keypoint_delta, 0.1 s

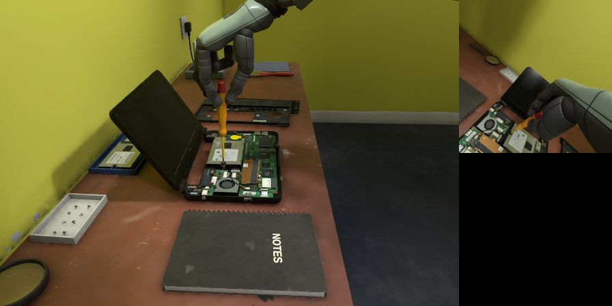R -18 197 568, -7 100 3, -100 -7 7, 3, tips 20 45 148, 31 66 150, 7 68 149, -14 52 67. Camera 359, -2 49 87, 100 4 0

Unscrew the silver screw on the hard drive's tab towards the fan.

R501502504494500500503500490t500516494i498493498m500490495r500500500
